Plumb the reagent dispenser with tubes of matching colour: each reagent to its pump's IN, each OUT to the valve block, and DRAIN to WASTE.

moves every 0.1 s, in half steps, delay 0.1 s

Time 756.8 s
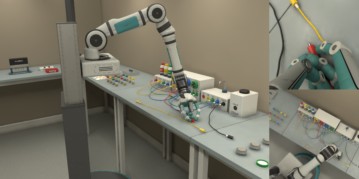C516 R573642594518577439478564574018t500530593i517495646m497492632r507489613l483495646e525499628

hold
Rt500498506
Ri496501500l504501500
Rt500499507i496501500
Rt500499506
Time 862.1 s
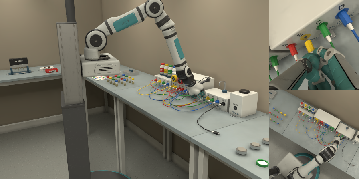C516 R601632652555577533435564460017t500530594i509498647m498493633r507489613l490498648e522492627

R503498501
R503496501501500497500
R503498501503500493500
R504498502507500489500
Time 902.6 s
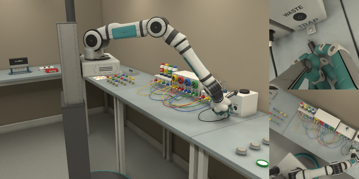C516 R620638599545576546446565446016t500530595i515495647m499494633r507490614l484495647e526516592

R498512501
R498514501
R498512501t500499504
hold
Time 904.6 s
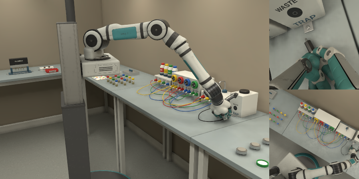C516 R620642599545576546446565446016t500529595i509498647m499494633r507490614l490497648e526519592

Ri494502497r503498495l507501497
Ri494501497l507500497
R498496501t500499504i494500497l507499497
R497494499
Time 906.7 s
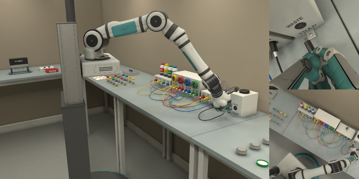C516 R623633601549580534434560455016t500529594i509497647m499493633r507490614l491497648e525507598

R508488509497514502500
R507490508497510502500
hold
R501496502
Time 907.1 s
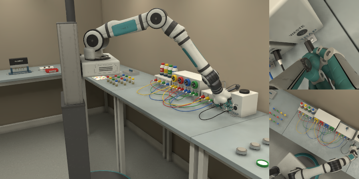C516 R625631603551582528429558461016t500528595i509497647m499493633r507489613l491497648e525505601

hold
hold
R501498502
R505498504501500502500
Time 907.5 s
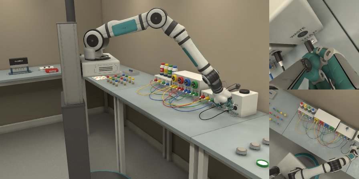C516 R625631603551582527429558461016t500529594i509497647m499493633r507490614l491497648e525505601

R506498506
R505498504
hold
R498496501
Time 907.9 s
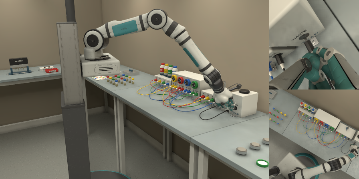C516 R627631604550582528428557461016t500529594i509497647m499493633r507490614l491497648e526506601

hold
hold
R501498502
hold
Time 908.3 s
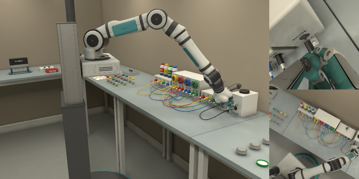C516 R627631604550582528428557461016t500528595i509497647m499493633r507489613l491497648e526506601

R502498503
R501498502
R501498502501502497500
R501498502502502496500t500499503i499500499
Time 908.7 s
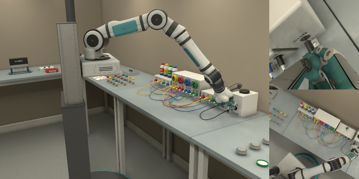C516 R628631604551581528428558461016t500529594i509498647m499493633r507490614l491498648e526507602

R502498503503500493500
R504498502504500491500t500499504
R501498502503500493500i497499499r502498495l505498498
Rt500499505l504497499
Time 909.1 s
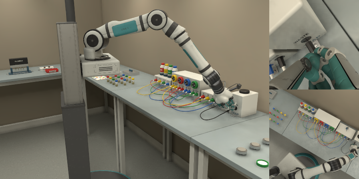C516 R628631604555578530431562463016t500529595i510499648m499493633r507489613l492499647e526507601

Rt500499505l503497499
hold
R501498502
R502500503502500496500
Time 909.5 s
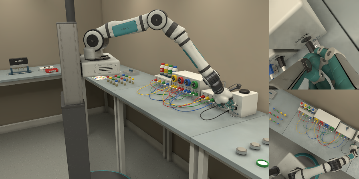C516 R628631604555578530431562463016t500529595i510499648m499493633r507490614l492499647e526507601

R502500503505500492500
R503500505507500489500
R505498504506500487500
hold
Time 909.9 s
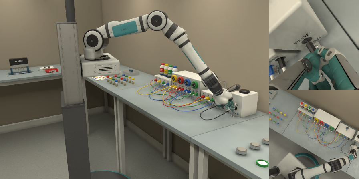C516 R629631605560573532436568466016t500529596i509499647m499493633r507490614l492498647e526508600

hold
hold
R498496501t500499504
Rr503498495
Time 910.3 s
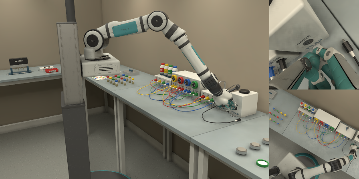C516 R629631605560573533436569466017t500529596i508497647m499492633r507489613l492497647e526509600

hold
Rt500498503r503498495
Rt500498502i503499500l497499500
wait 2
Rt500499504i503499501l497499501
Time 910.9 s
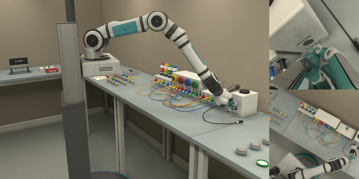C516 R629631605561573533436569466016t500529594i510497647m499493633r507490613l490497647e526509600

Ri503499500l497499500
Rt500499504i503499500l497499500
Rt500499505i503499500r502498494l497499500
Ri503499500l497499500
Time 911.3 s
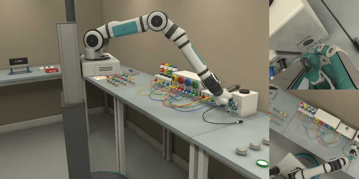C516 R629631605561573533436569466016t500529596i513496647m499493633r507489613l487496647e526509600

Ri503499500l497499500
Rt500498503i503499500r503498495l497499500
Rt500498503i503499500l497499500
Rt500498503i503499500l497499500
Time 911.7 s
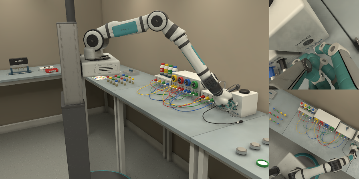C516 R629631605561573533436569466015t500529594i517495647m499494633r507490613l483495647e526509600

Ri503499500l497499500
R493498497t500499506i504499500r506493481l496498500
R483496491
R474494480r505493481
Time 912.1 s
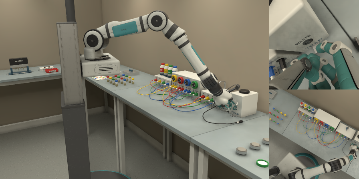C516 R627631604561573533436569466017t500529595i520493647m498493633r507489611l480493647e526508599

R470498462500506500500r505494482
R476504444499512503500t500499505l499500500
R492510432499516505500
R506512429499518505500
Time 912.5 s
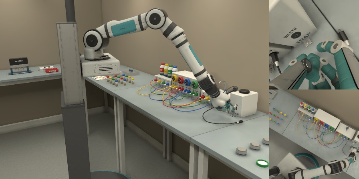C516 R624632594561574528432567470017t500530594i521493647m498493633r507490611l479493647e524506595

R508514435498518504500
R507512445498516504500
R504506460498512504500
R504504475
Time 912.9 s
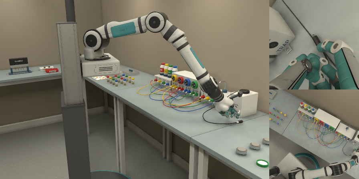C516 R626635581562576520427565478017t500530595i521493647m498493633r507490611l479493647e524510591

R500500488
R498498497500502500500
hold
hold
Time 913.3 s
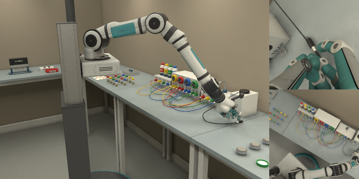C516 R626635580562576519427565478017t500530594i521493647m498493633r507490611l479493647e524511590

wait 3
R498498504
hold
hold
R497496499
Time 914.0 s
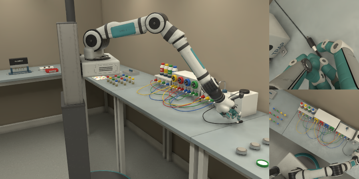C516 R626635580562576519427564478017t500530595i521493647m498493633r508489610l479493647e524511591

Rr503496492
R507502503500498500500r502497494
R520510509500494500500t500498505
R529516513499492498500t500497504r502497494
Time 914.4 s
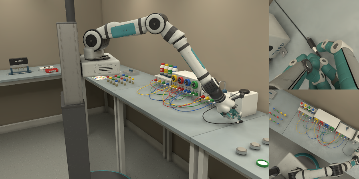C516 R628636581561576520427564477016t500530594i521493647m498493633r507490612l479493647e525513591

R532520514499490498500
R523520512
R511520507t500499505
R502512503t500499506
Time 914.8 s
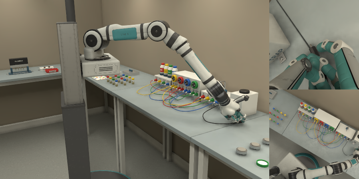C516 R634642583560576523428565473016t500529594i521493647m498493633r507490612l479493647e526521592

R498506501
Rt500499506
hold
R498496501i496501500r503497494l504501500
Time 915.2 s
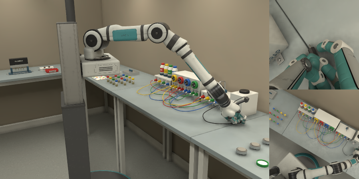C516 R634642583561576523429565473016t500530595i521493647m498493633r507490612l479493647e527523592

Rt500498504i497501500r503497494l503501500
Rt500498503i497501500l503501500
Ri497501500l503501500
Rt500498504i497501500l503501500
Rt500498505i497501500l503501500
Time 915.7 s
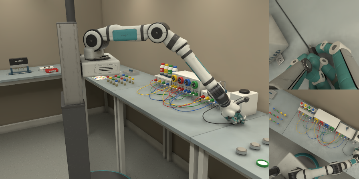C516 R634642583561576523429565473016t500529594i518494647m498493633r507490612l482494647e527522592

Ri497501500l503501500
Rt500499506i497501500l503501500
Ri497501500l503501500
Ri497501500l503501500
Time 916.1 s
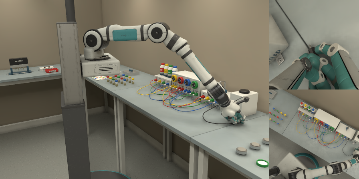C516 R634642583561576523429565473016t500529596i514496647m498493633r507489612l486495647e527522592

Ri497501500l503501500
Rt500498504i497501500
Rt500498503l503502500
Ri496500500
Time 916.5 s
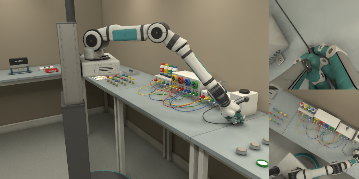C516 R634642583561576523429565473016t500529594i513496649m498494633r507490613l487496649e527522592

R498498501t500498504
R498496501l504502499
R498492501t500499505i494500498
R498488501
R498482501
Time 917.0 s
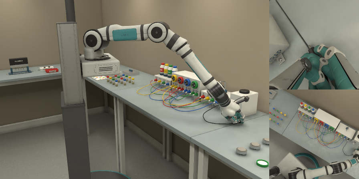C516 R634641583561576523429565473016t500529595i512496649m498493633r507489612l486497650e526521592

R498476501
R497480502t500499505
Rt500498504
Rt500498504
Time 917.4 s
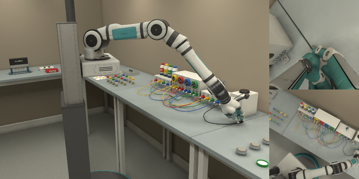C516 R634637583561576523429565473016t500530594i508496648m498494633r507490613l490498648e526518592

hold
R497498499i504500500l497498500
hold
Rt500499505
Rt500499505i504500500l497498500
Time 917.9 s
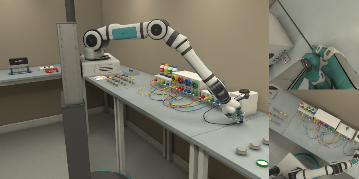C516 R634638583561576523429565473016t500529594i510496647m498493633r507489612l488497648e526518592

Rt500499505i503499500l497499500
Rt500499505i503499500l497499500
Ri503499500l497499500
Rt500498504i503499500l497499500
